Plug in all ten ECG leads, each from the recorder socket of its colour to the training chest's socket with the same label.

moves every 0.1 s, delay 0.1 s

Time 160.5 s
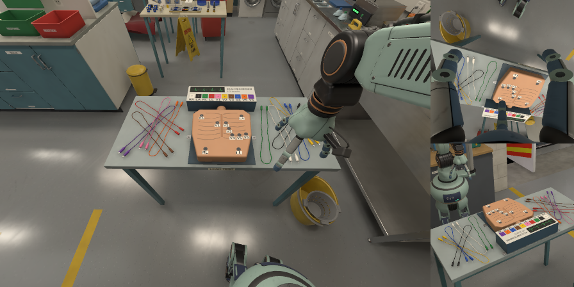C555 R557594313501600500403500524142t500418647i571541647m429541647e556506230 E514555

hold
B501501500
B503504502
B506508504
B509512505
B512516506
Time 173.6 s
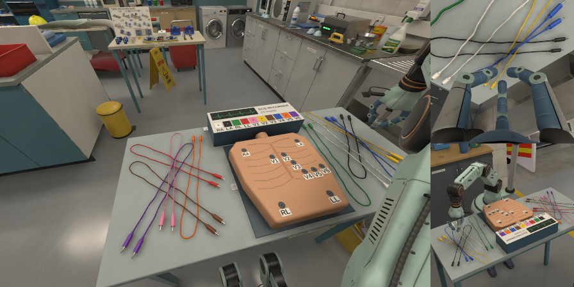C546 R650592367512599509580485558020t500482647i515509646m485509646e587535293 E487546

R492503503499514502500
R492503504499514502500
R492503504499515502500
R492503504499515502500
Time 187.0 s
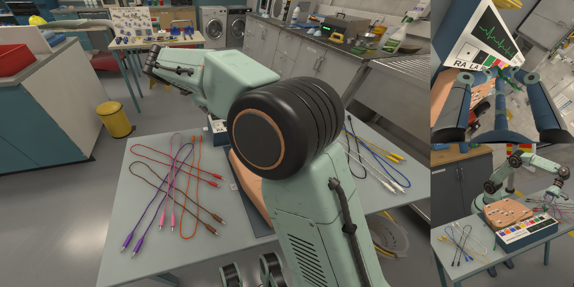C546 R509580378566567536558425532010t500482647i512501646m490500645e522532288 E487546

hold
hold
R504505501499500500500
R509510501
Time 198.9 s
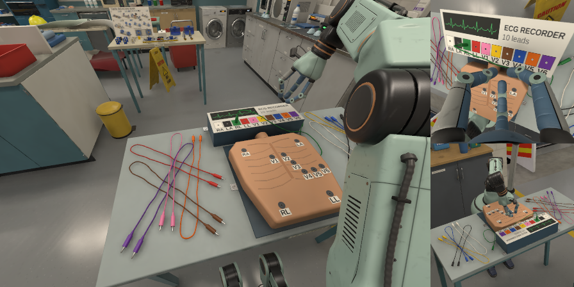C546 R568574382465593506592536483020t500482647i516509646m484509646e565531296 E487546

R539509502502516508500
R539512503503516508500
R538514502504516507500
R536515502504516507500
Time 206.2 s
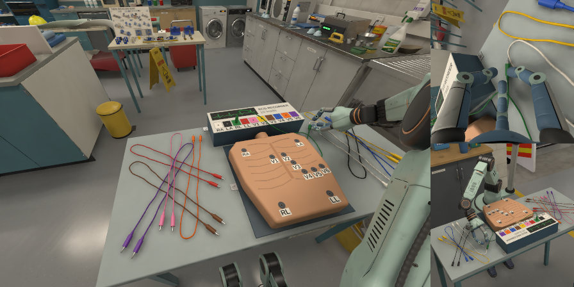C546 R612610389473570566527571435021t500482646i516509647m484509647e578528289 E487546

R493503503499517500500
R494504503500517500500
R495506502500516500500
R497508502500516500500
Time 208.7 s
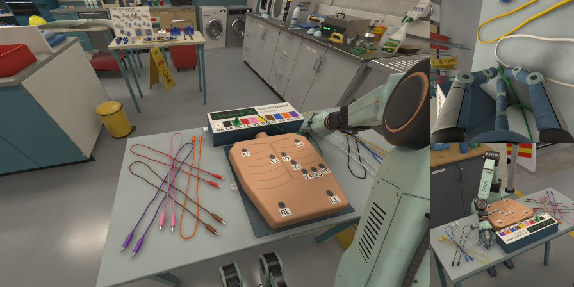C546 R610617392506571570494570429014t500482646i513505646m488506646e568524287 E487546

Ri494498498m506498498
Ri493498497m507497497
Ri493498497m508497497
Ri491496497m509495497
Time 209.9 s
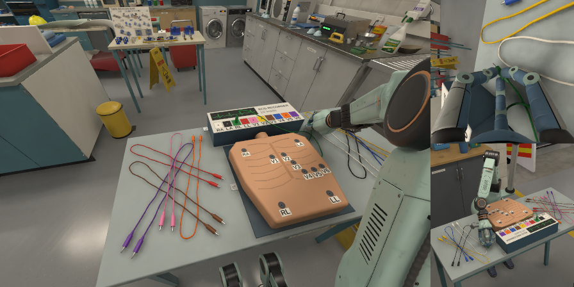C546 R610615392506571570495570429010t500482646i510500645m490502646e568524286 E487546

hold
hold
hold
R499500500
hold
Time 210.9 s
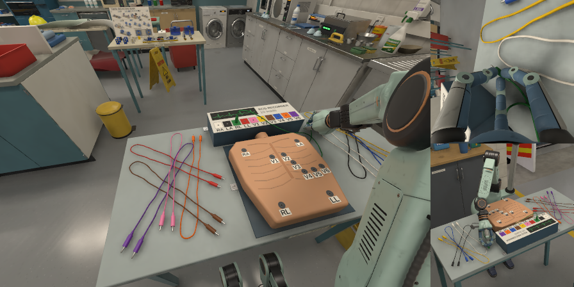C546 R610616392506571570495570429009t500482646i510500645m491502645e568524286 E487546

hold
hold
hold
Ri489497494m511497494
Ri495500498m505499498
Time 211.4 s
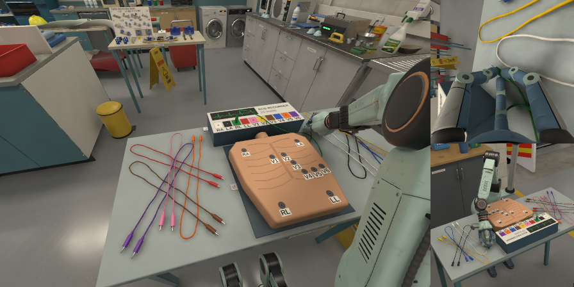C546 R610617392506571570495570429009t500482646i510500645m491502645e568524287 E487546

Rt500499500i501501500m499500500
Rt500497500i502502500m497502500
Rt500497500i503502500m496503500
Rt500499500i503502500
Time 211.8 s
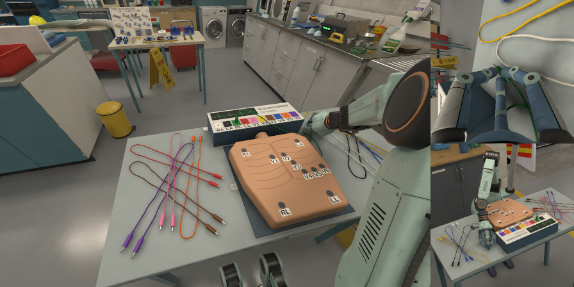C546 R610617392506571570495570429011t500481646i511500645m490502645e568524287 E487546

Rt500501500
Ri504505501m496504501
Ri504506501m496505501
R500497500i503506501
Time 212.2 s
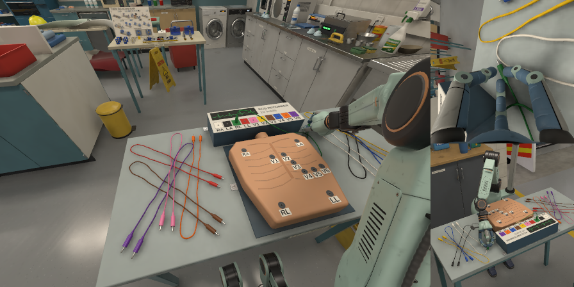C546 R610617392506571570495570429017t500480646i514503645m486505645e568524287 E487546

R500494499m498503501
R499489493i501502501
R499486486
R499488480501500500500
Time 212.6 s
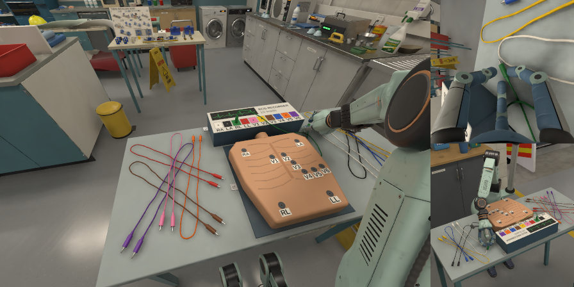C546 R609614391506571570495570429023t500481646i517509646m483509646e567523285 E487546

R499493478i500501500
R499497482
R499499488
R500500494
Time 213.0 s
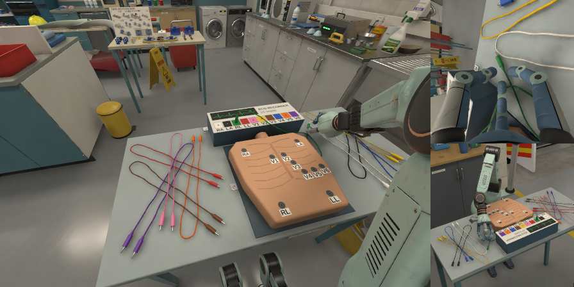C546 R609610383506570571495571430023t500481646i517510647m483509647e564519278 E487546

hold
hold
hold
hold
R500493500499501500500t500501500i498499499m503499499
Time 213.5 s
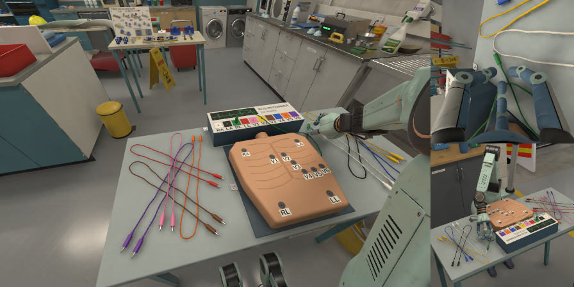C546 R609610381506570571495571430023t500481646i517510647m483509647e564518277 E487546

R500486501t500507498i491495496m509495496
R499483501498501501500t500503499i495497498m505498498
R500484502495501501500t500508496i490494495m510494495
R500482505493501501500t500497501i504502502m496503502
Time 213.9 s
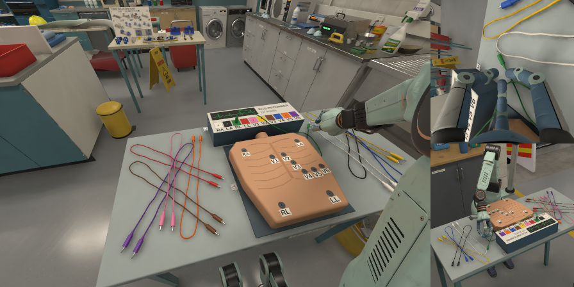C546 R609606381506572570493570429012t500485645i512507644m489506644e563517276 E487546

R500481508492501501500t500496502i505503503
R501481514490501501500
R502484520488502501500
R503498524486503502500
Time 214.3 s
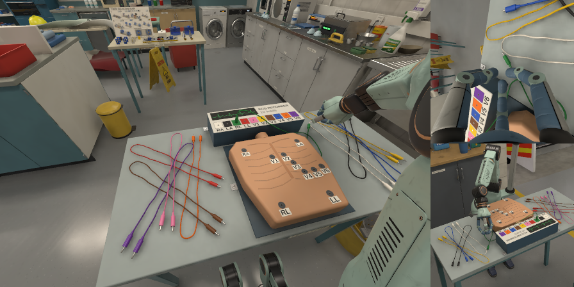C546 R609597384506580560492560421018t500483646i515508646m486509646e563518277 E487546

R504511524487503502500
R503517519491503501500
R501516510494502501500
R500511504
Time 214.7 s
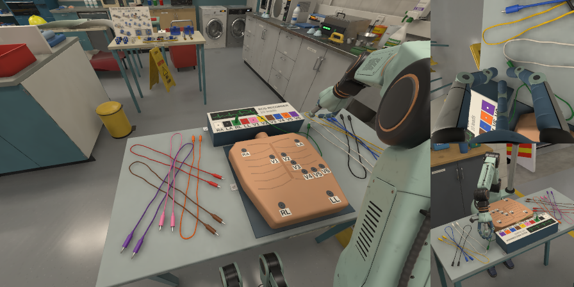C546 R610600393507589544487545412019t500482646i515509646m485509646e568526289 E487546

R500507501
hold
hold
R500500500
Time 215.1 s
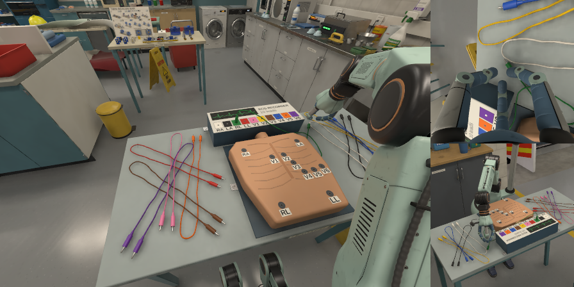C546 R611604394506591542486542411019t500482646i515509646m485509646e569528292 E487546

hold
hold
R501504505500501500500
R502510509500502500500
R502518508500503499500
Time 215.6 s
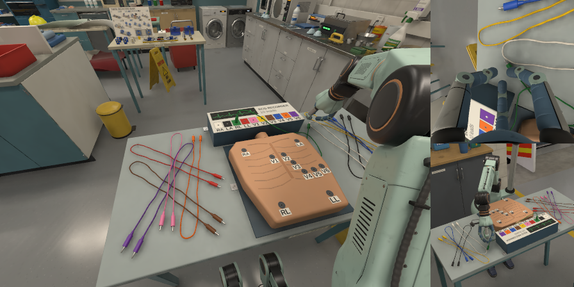C546 R611605396507591542485542411020t500482646i515509646m485509646e570529293 E487546

R501522504500504499500
R500522502500503500500
R500519501500502500500
R500514500
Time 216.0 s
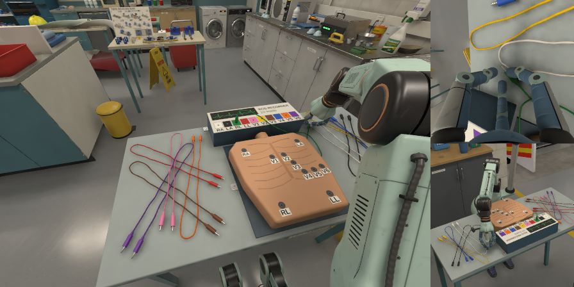C546 R611614398509591541481542411020t500482646i515509646m485509646e570532296 E487546

R500510500
R500506500
hold
Ri501503502
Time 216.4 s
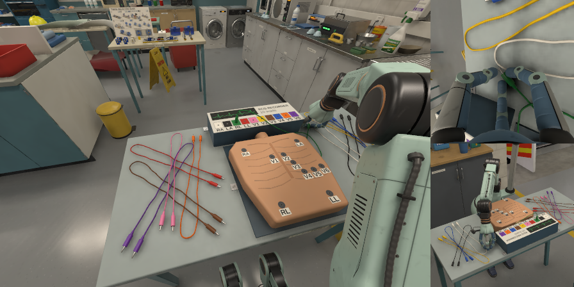C546 R611616398510590542481543412018t500482646i515507645m485508646e571533297 E487546

Rm499501501
Ri494498500m500500501
Ri491496497m506497499
Ri491496497m509496497
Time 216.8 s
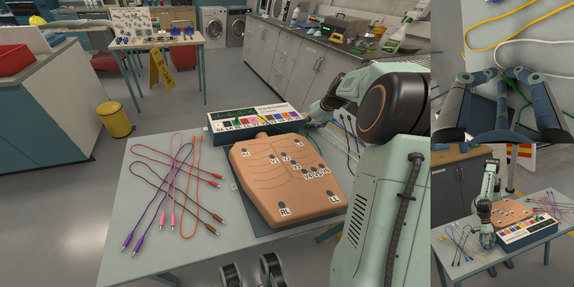C546 R612616398510590541481543412017t500482646i513506646m485508646e570533297 E487546

Ri490496495
Ri488498495
Ri489500495m505499498
Ri490501496
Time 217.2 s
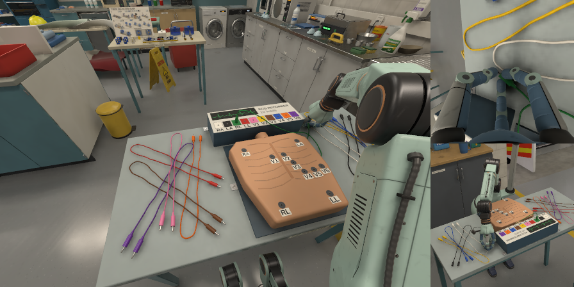C546 R611617398510590541481543412011t500482646i509502644m488505645e571533297 E487546

hold
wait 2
R500500501500498500500
R501498501500495500500
R503495500500490500500
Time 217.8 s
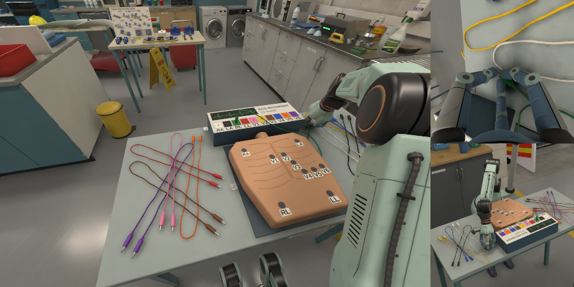C546 R611617398509590542482543411011t500482646i509502644m487505645e571533297 E487546

R505493500500487500500
R507496500500486500500
R508500500500486500500i492499496
R506503500500488500500
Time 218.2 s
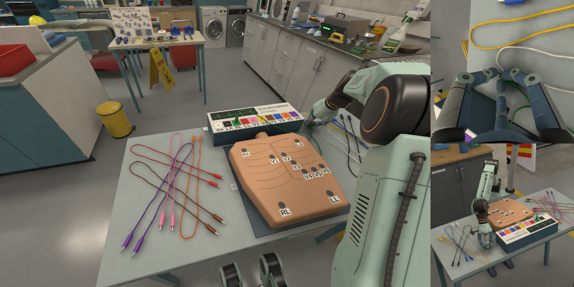C546 R613615398502591542497542409011t500482646i507503644m486505646e573534297 E487546

R503504500500491501500
R501504500500494501500
R501503500500496500500
R500503500
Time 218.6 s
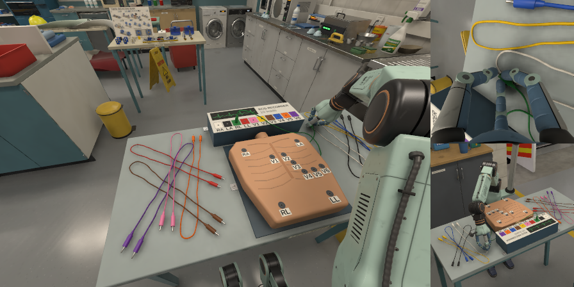C546 R614616398495591542510542410011t500482646i507502643m486504645e576536299 E487546

hold
R501502500
hold
hold
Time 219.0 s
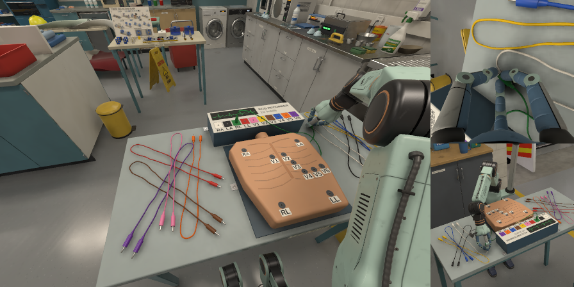C546 R614616398495591542512542410011t500482646i506502643m485503645e577536299 E487546

Ri496500498m504501499
Ri499500500m501500500
Rt500498500i502501500m498501500
Ri503502500m498502500
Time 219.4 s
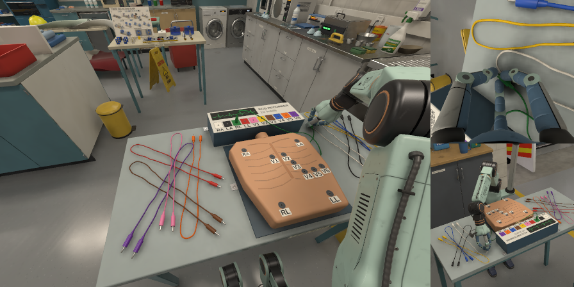C546 R614616398495591542512542410011t500482646i506501643m484502645e577536299 E487546

Rt500499500
hold
hold
hold
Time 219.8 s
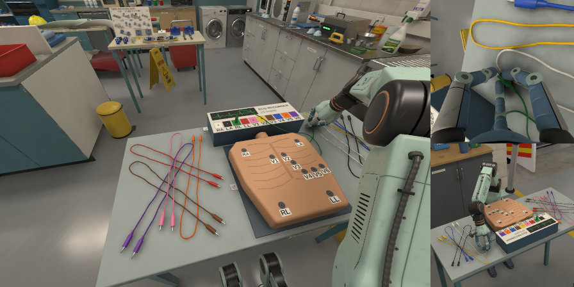C546 R615617398495591542512542410016t500481646i509503643m482504645e577536299 E487546

R500498500
R500495500
R500490499501500500500
R500483496504501500500i504503502m500502500
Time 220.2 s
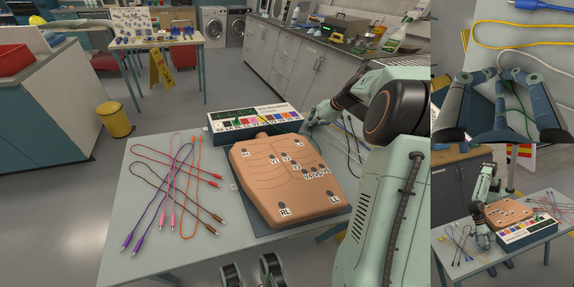C546 R615616398495591542512542410016t500480647i509503643m482504646e577536299 E487546

R500476490508503501500i506505503m500504501
R499471482512505502500i506505503
R499474474515506501500i504504502m500503501
R499486467515506501500i503502501
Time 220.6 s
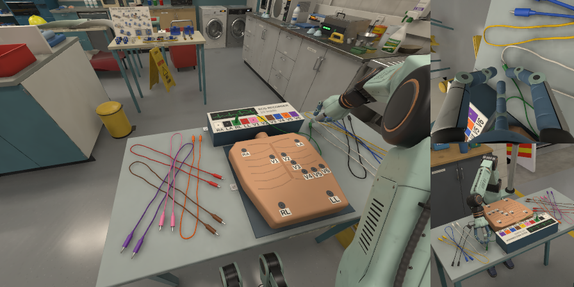C546 R614605392496584555506555417021t500480647i515508646m483508646e573528290 E487546

R500499469513506501500m500502500
R500509480509505500500m500501500
R500515489507503500500
R500514496504501500500
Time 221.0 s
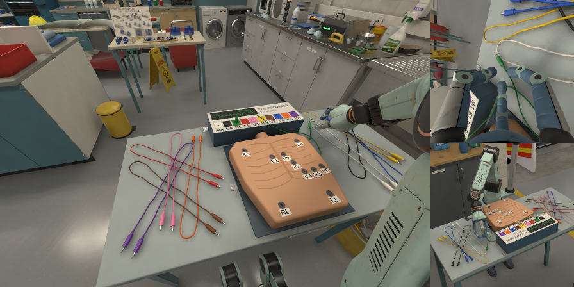C546 R614605382500573569500569427023t500480647i517509646m483510646e567519279 E487546

R501512498502501500500
R500508499
R499505500
hold
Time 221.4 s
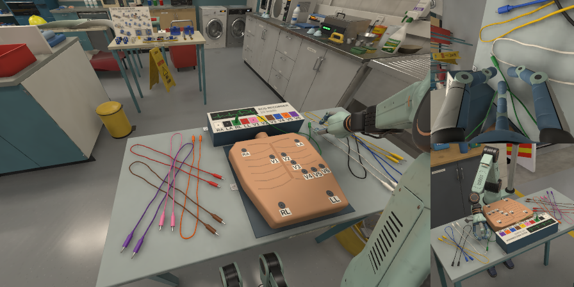C546 R615609381501570571499571430023t500480647i517509646m483510646e567519279 E487546

hold
hold
hold
hold
R500493500t500502499i498499499m503499499
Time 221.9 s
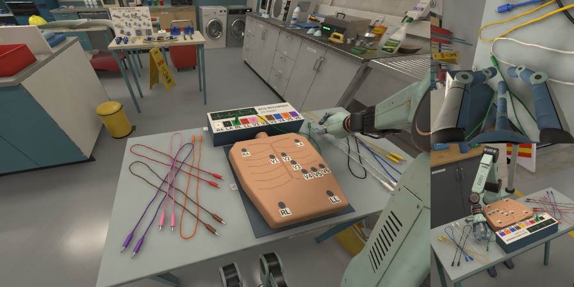C546 R614610381501570571499571430023t500480647i517509646m483510646e567520279 E487546

R500485500499500500500t500507497i491495496m509495496
R500483500497501500500t500503499i496498498m504498498
R500484502495503500500t500508497i490495495m510494495
R499483503494503500500t500497502i503502502m497502502
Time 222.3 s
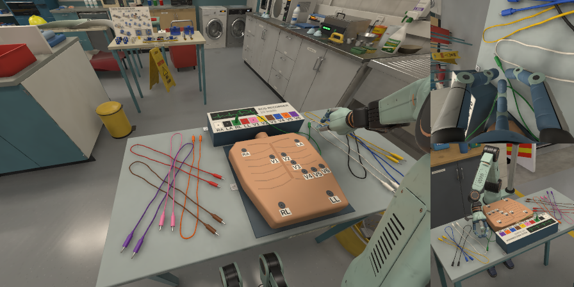C546 R614605381501572570499570428012t500485645i511506644m488507644e566519277 E487546

R499480504493503501500i505503503m495503503
R499479506493504501500
R499481510492505501500
R497490518491505501500
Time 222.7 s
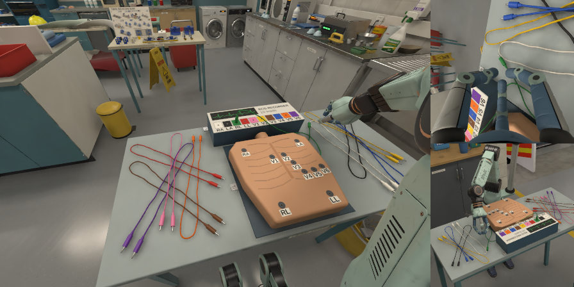C546 R614597383504578562494562422017t500483646i514508646m486508646e565518277 E487546

R496502524489505501500
R496513525489506501500
R497519521490506501500
R498518515493504501500
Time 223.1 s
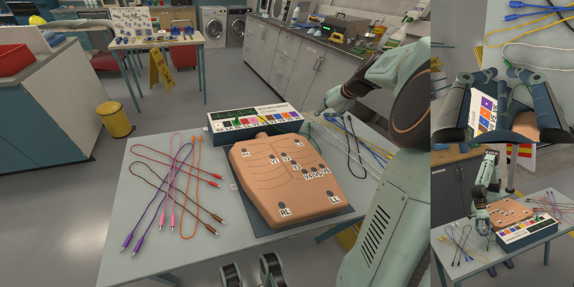C546 R613597391508587549487549414019t500482647i515509646m485509646e568524286 E487546

R499515510496502501500
R499509506
R499505503
hold
